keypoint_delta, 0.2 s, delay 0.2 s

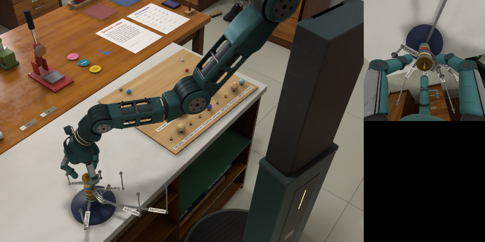R -279 994 805, 0 100 0, 100 0 10, 52, tips 0 -35 152, 30 17 152, -30 17 152. Base. Camera 1167, 1 69 73, 100 -2 0

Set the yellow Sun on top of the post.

R522446546484500506515500494t500493500i507504500m493504500
